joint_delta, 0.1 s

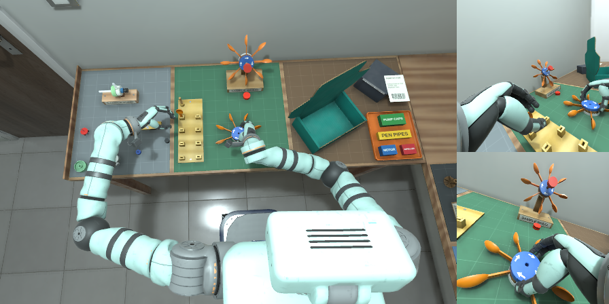R joints 56 9 -56 96 43 -115 142, 494 87 31, 16 36 -92, 91 -42 0, 53, tips 10 5 104, 18 71 106, 3 70 106. L joints 25 74 -14 90 146 -59 -6, 512 334 139, -4 -68 -73, -90 34 -26, 21, tips 13 -23 104, 18 -56 105, 4 -57 105. Torso joints 224. Base. Camera 161 147 967, 27 -1 -96, -5 -100 0

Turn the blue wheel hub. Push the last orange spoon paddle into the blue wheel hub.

R515528506527527534439508t501495500i500506500m500507500 L557477436428477530597501t501500500i500500500m500499500 B500500500
